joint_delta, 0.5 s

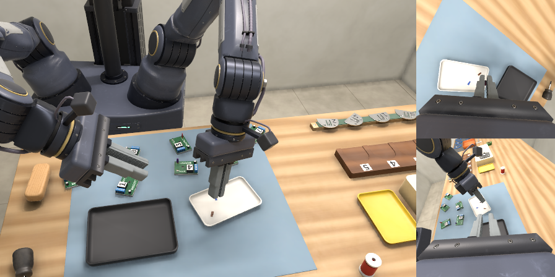R joints -17 67 34 32 0 77 -61, 588 182 184, -14 77 -63, 99 8 -12, 13. L joints 21 23 13 88 -18 51 34, 546 318 83, 31 -13 -94, 55 -78 29, 4. Torso joints 383. Camera 1014 278 636, -75 3 -67, 1 100 4

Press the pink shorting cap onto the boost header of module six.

R489517498508498471499500 L490613484269726778807496
